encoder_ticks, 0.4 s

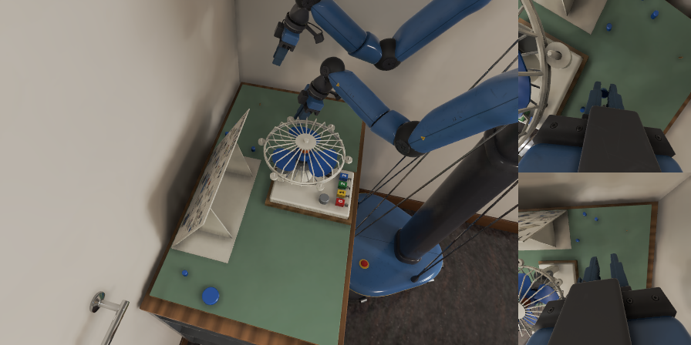R joints -8 28 100 0 -108 0, 627 -139 1144, 34 5 -94, 14 -99 0, 23. L joints -39 17 84 -18 -90 55, 518 -44 976, 34 13 -93, 31 -95 -1, 15. Torso joints 827. Base. Camera 453 770 1806, 14 -55 -82, -97 -26 0
1956,2368,3185,2046,817,2046,23,1610,2246,3008,1841,1020,2671,15,827,0,0,2048

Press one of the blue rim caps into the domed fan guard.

1956,2368,3183,2046,818,2046,23,1729,2201,3213,2054,1012,2032,0,827,0,0,2048
